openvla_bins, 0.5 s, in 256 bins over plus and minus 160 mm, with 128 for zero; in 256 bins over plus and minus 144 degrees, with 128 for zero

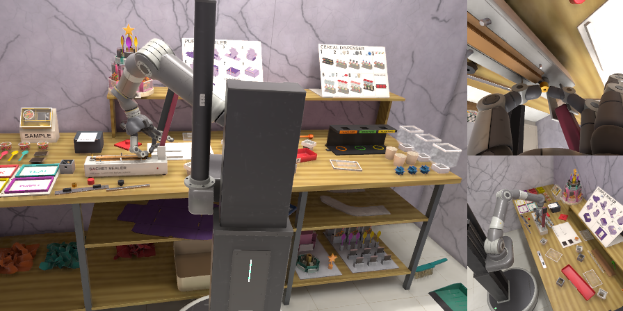R -366 -10 1590, 28 89 35, 53 -45 72, 10, tips 0 -19 158, 30 120 161, 0 15 161, -30 120 161. Base. Camera 739, 7 -91 -40

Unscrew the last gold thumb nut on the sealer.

127 128 127 131 88 110 0 128 135 125 128 117 138 128 119 122 128 117 137 128 128 128
